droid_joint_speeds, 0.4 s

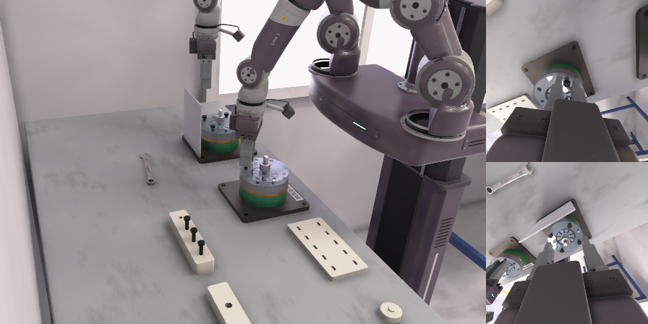R joints 33 15 22 110 0 33 -14, 348 -379 1053, 0 0 -100, -33 -94 0, 56. L joints -44 31 33 89 0 26 9, 347 -88 950, 1 -1 -100, -58 -82 0, 20. Torso joints 802. Base. Camera 829 889 1527, -38 -79 -47, -91 41 6

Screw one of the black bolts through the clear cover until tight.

[0.00, 0.00, 0.00, 0.00, 0.00, 0.00, 0.00, 0.40, -0.01, 0.00, 0.01, -0.01, -0.03, 0.01, 2.10, 0.79, 0.000, 0.000, 0.000, 0.000]
